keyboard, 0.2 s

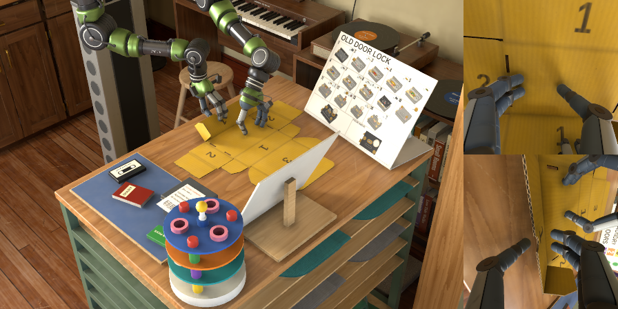R -90 1122 1708, 44 79 -44, 55 -62 -56, 31, tips 0 -25 145, 12 24 147, -12 23 147. L 27 1141 1672, 1 100 -1, -72 0 -70, 51, tips 0 35 145, 12 -35 147, -12 -32 146. Base. Camera 1160, -2 60 80, 100 4 0

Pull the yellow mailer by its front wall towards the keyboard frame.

R> d1 f1 w1 x1 L> z6 index 0 1 0 middle 0 -1 -1
